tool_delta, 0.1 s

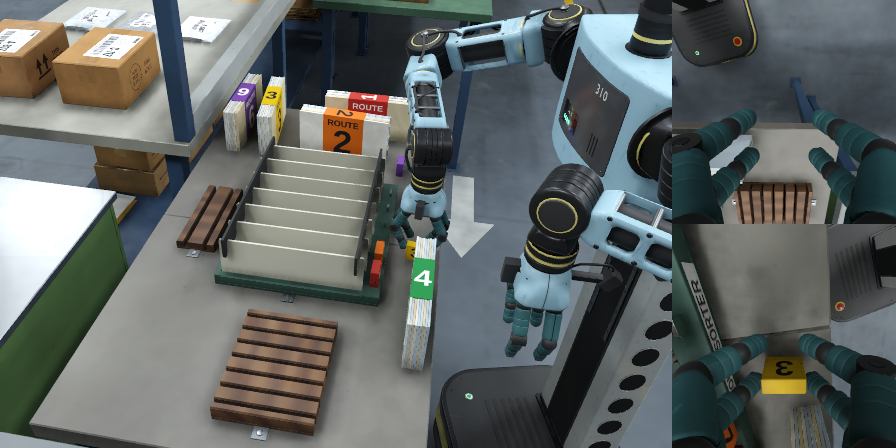R 186 802 958, 0 100 0, 95 0 -31, 23, tips 19 -20 130, 19 19 129, -19 25 131, -19 -25 131. L 269 630 563, 0 100 0, -17 0 -99, 43, tips 19 30 131, 19 -30 131, -19 -29 131, -19 30 132. Base. Camera 811, 2 62 78, 100 -2 0

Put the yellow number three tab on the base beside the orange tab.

R500499494500500500509t500496502i500505502m500499501r500501501 L500500500500500500501t500500500i500499500m500500500r500500500 B500500500
